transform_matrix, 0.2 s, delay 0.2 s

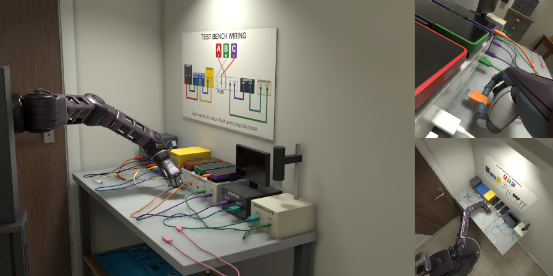R 361 -599 24, 8 -29 -95, -96 -28 0, 5, tips 15 27 90, 16 50 91, 6 38 52, -8 36 47, -18 35 43. Base. Camera -1244 -286 523, 95 -24 -19, -25 -97 0
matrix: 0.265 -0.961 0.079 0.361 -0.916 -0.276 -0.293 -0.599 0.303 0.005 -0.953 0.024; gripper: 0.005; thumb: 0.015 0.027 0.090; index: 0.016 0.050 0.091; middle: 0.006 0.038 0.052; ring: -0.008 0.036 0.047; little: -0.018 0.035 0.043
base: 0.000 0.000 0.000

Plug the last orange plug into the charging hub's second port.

matrix: 0.253 -0.965 0.071 0.363 -0.923 -0.262 -0.282 -0.603 0.291 0.006 -0.957 0.026; gripper: 0.000; thumb: 0.016 0.034 0.087; index: 0.017 0.042 0.087; middle: 0.006 0.038 0.053
